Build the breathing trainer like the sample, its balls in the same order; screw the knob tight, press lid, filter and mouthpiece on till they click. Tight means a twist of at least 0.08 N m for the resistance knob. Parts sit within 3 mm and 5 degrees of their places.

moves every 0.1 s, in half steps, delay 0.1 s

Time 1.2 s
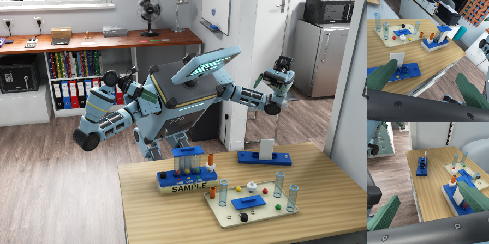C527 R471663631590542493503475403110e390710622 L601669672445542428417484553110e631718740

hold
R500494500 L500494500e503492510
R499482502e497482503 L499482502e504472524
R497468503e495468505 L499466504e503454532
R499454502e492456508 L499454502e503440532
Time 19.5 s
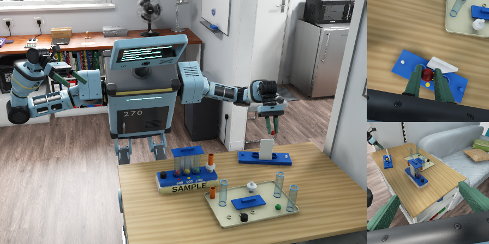C527 R391637611581542460467475409110e310683637 L607711632507583445401500487023e582703727

L499564504502514501500
L499540502502508499500
L500518500
hold
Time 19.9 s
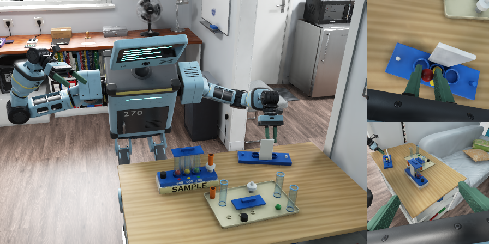C527 R391637611581542460467475409110e310683637 L607720633503584445400500494023e579706728

L500500500
hold
L501502498
L512514482
L521526470
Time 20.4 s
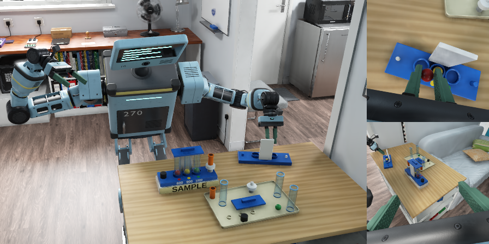C527 R391637611581542460467475409110e310683637 L608722631503584445400500494023e580706728

L516536475
L507542488
L501538498498500501500
L500528500498500501510
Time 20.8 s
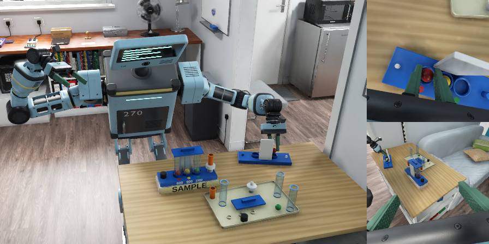C527 R391637611581542460467475409110e310683637 L610729628503584445400500494023e581705726

L499516502
hold
L500500500
hold
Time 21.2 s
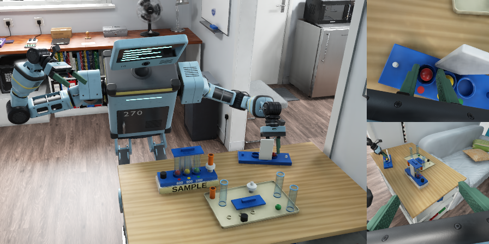C527 R391637611581542460467475409110e310683637 L610732628503583445400499494033e580707727

hold
hold
L499480511
L499460521
L499438527
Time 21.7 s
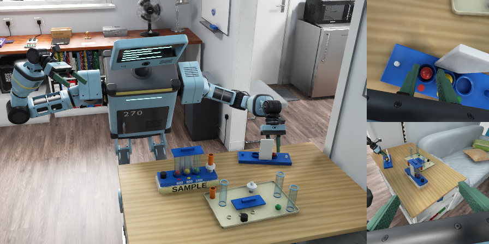C527 R391637611581542460467475409110e310683637 L610729629503583445400499494033e579707727

L500424531500500500538
L498418532
L500420531
L499430527
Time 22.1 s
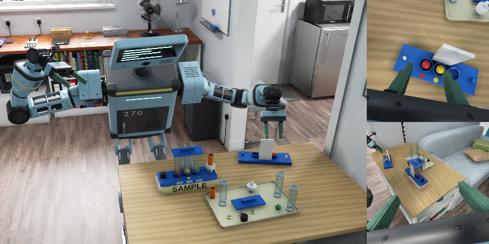C527 R391637611581542460467475409110e310683637 L609713636503583444400500494062e580705729

L499442521
L500460515
L501476510
L499490504
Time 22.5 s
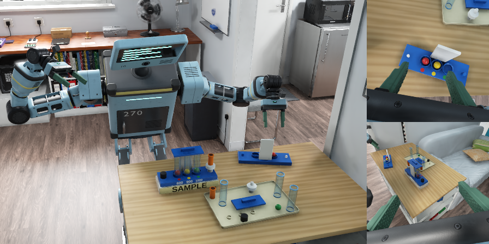C527 R391637611581542460467475409110e310683637 L609701641503583445400499494071e582702728

hold
L500500500
hold
L499496498
L497484490494500500500
